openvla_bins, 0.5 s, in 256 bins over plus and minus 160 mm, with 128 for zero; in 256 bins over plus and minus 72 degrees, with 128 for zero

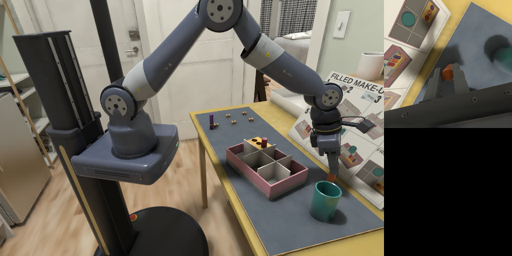R 414 115 609, 34 90 29, -53 43 -73, 19. Base. Camera 1278, -7 -88 -48

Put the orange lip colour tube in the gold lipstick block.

127 117 122 128 128 128 0 128 128 128
